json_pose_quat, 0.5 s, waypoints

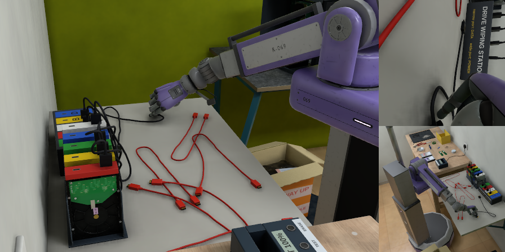R 234 -580 17, 16 -72 -68, 97 26 -4, 7, tips 15 29 122, 15 66 123, 6 36 87, -8 31 78, -18 32 70. Base. Camera 911 569 604, -52 -74 -43, -82 57 2
{"arm": {"position": [0.234, -0.580, 0.017], "rotation": [0.306, 0.552, 0.731, -0.258], "gripper": 0.007, "thumb": [0.015, 0.029, 0.122], "index": [0.015, 0.066, 0.123], "middle": [0.006, 0.036, 0.087], "ring": [-0.008, 0.031, 0.078], "little": [-0.018, 0.032, 0.070]}, "base": [0.000, 0.000, 0.000]}

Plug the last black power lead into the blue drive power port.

{"arm": {"position": [0.234, -0.580, 0.009], "thumb": [0.016, 0.030, 0.122], "middle": [0.006, 0.036, 0.086], "little": [-0.017, 0.033, 0.071]}}
